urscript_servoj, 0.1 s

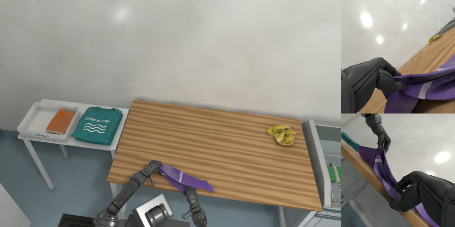R joints -5 20 -21 99 -9 -2 25, 518 -133 7, 69 27 -67, 62 25 74, 28, tips 13 19 104, 18 60 105, 4 59 105, -11 60 102, -23 62 92. L joints 24 22 -32 93 28 -27 8, 622 53 100, 51 -35 -78, -71 33 -62, 3, tips 13 -28 105, 18 -43 106, 5 -43 107, -11 -39 102, -24 -40 92. Torso joints 733. Base. Camera -382 -96 1651, 69 7 -72, 13 -99 3
servoj([-0.0960, 0.3525, -0.3598, 1.7338, -0.1532, -0.0415, 0.4326]) # right
rq_move(166) # right
set_thumb([0.013, 0.019, 0.104]) # right
set_index([0.018, 0.060, 0.105]) # right
set_middle([0.004, 0.059, 0.105]) # right
set_ring([-0.011, 0.060, 0.102]) # right
set_little([-0.023, 0.062, 0.092]) # right
servoj([0.4167, 0.3761, -0.5511, 1.6217, 0.4905, -0.4626, 0.1360]) # left
rq_move(246) # left
set_thumb([0.013, -0.028, 0.105]) # left
set_index([0.018, -0.043, 0.106]) # left
set_middle([0.005, -0.043, 0.107]) # left
set_ring([-0.011, -0.039, 0.102]) # left
set_little([-0.024, -0.040, 0.092]) # left
set_torso([0.733])
set_base([0.000, 0.000, 0.0000])

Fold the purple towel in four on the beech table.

servoj([-0.1039, 0.3556, -0.3572, 1.7430, -0.1531, -0.0423, 0.4325]) # right
rq_move(185) # right
set_thumb([0.013, 0.022, 0.104]) # right
set_index([0.018, 0.056, 0.105]) # right
set_middle([0.004, 0.054, 0.105]) # right
set_ring([-0.011, 0.056, 0.102]) # right
set_little([-0.023, 0.058, 0.092]) # right
servoj([0.4170, 0.3764, -0.5511, 1.6220, 0.4909, -0.4640, 0.1363]) # left
rq_move(255) # left
set_thumb([0.017, -0.064, 0.087]) # left
set_index([0.015, -0.023, 0.096]) # left
set_middle([0.004, -0.030, 0.100]) # left
set_ring([-0.011, -0.038, 0.102]) # left
set_little([-0.023, -0.040, 0.092]) # left
set_base([0.000, 0.000, -0.0001])
